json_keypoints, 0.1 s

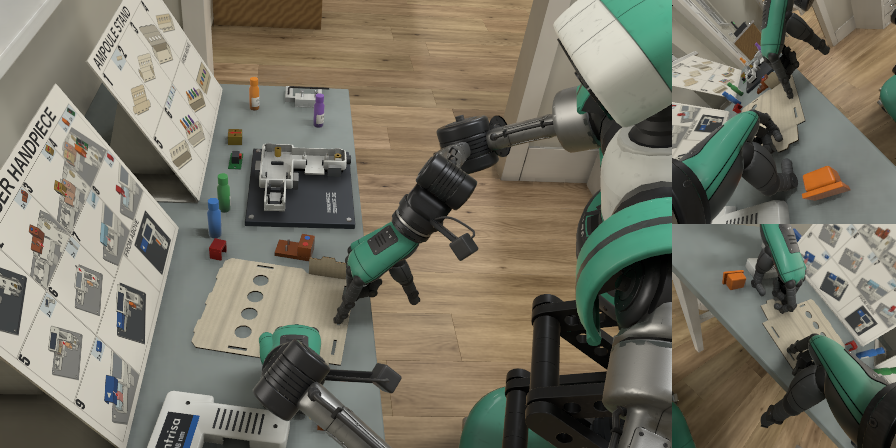R 428 96 21, -10 -5 -99, 84 53 -11, 72, tips 15 -13 123, 15 105 124, 6 44 74, -10 40 66, -22 39 60. L 494 244 0, 5 -14 -99, -29 95 -14, 17, tips 17 -25 106, 17 -70 108, 6 -44 74, -10 -40 66, -21 -39 60. Base. Camera 346 774 723, 17 -76 -63, -96 -27 6
{"right": {"points": [439.2, 101.4, 140.5, 389.0, 71.0, 26.1, 466.2, 120.2, 16.2], "thumb": [14.8, -12.6, 122.8], "index": [14.7, 105.2, 123.8], "middle": [6.4, 43.9, 74.4], "ring": [-9.8, 40.0, 66.4], "little": [-21.7, 39.1, 59.8]}, "left": {"points": [488.2, 260.3, 119.2, 488.2, 261.6, -2.3, 499.1, 226.5, 3.0], "thumb": [16.9, -24.5, 106.1], "index": [17.1, -69.8, 107.6], "middle": [6.2, -43.6, 74.3], "ring": [-9.9, -40.0, 66.2], "little": [-21.4, -39.0, 60.0]}, "base": [0.0, 0.0, 0.000]}

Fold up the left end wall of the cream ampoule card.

{"right": {"points": [437.4, 101.1, 132.1, 387.3, 70.7, 17.7, 464.4, 120.0, 7.9], "thumb": [14.7, -12.4, 122.4], "index": [14.7, 106.0, 123.5], "middle": [6.4, 44.0, 74.4], "ring": [-9.9, 40.0, 66.0], "little": [-21.5, 39.1, 59.8]}, "left": {"points": [488.3, 260.3, 118.8, 488.2, 261.6, -2.7, 499.1, 226.5, 2.6], "thumb": [17.1, -24.7, 106.2], "index": [16.9, -69.3, 107.3], "middle": [6.2, -43.6, 74.4], "ring": [-10.0, -40.0, 66.3], "little": [-21.1, -39.0, 60.3]}, "base": [0.2, -0.1, 0.000]}
